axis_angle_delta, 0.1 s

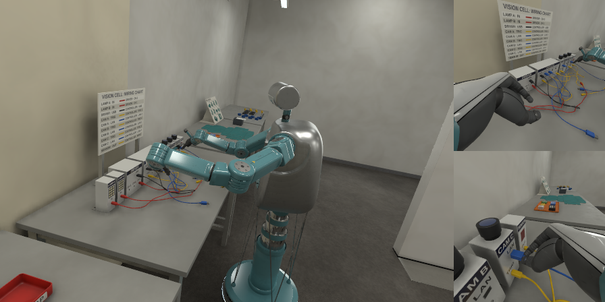R 701 -315 96, 67 0 -75, -1 -100 0, 0, tips 14 41 123, 16 56 125, 7 45 62. L 515 402 233, -23 -63 -74, -94 34 0, 12, tips 15 -28 125, 15 -66 125, 6 -44 74. Base. Camera 97 1359 694, 17 -94 -31, -96 -22 14

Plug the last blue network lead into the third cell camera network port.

right position: 0.1 0.1 0.0; rotation: 0.04 -0.62 0.78 0.7; thumb: 0.5 3.0 -1.6; index: 0.7 -3.2 -1.8; middle: 0.0 0.0 0.0
left position: 0.2 0.0 -0.1; rotation: -0.15 0.99 0.02 0.1; gripper: 1.2; thumb: 0.0 0.0 0.0; index: 0.0 0.0 0.0; middle: 0.0 0.0 -0.1
base: 0.0 0.0 0.0
